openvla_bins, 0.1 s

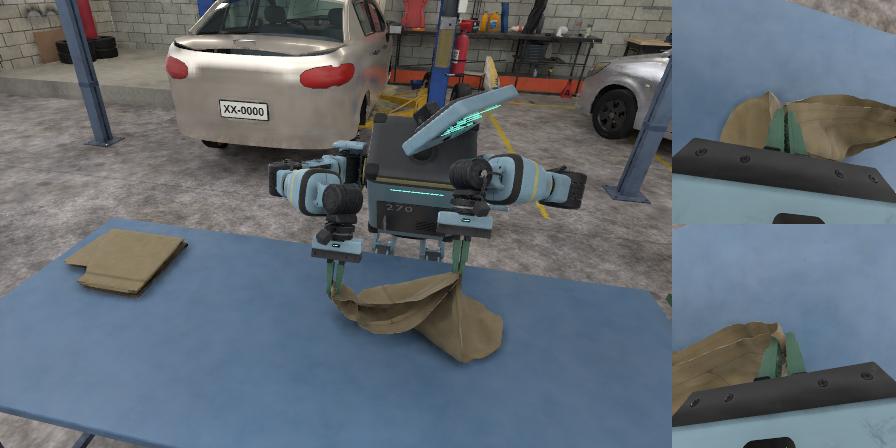R -6 150 946, -10 99 14, -98 -12 16, 8. L 272 97 905, -11 99 4, -98 -12 17, 3. Base. Camera 1588, 2 -86 -51

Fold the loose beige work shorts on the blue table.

131 118 128 126 128 129 15 133 123 129 127 127 129 0 128 128 128
